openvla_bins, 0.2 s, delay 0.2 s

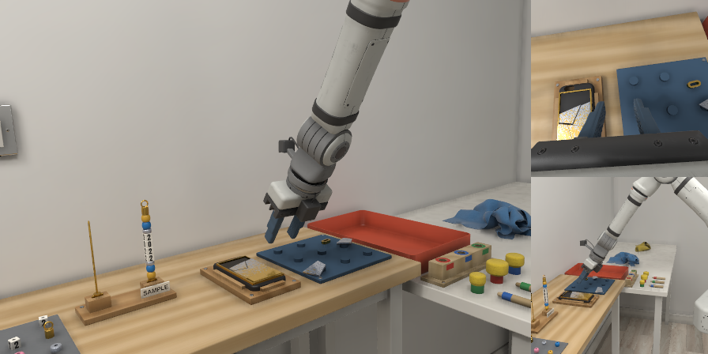R 32 107 866, -29 76 59, 84 -10 54, 42. Camera 320, -5 -98 -17

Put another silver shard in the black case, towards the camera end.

143 125 138 126 102 127 97
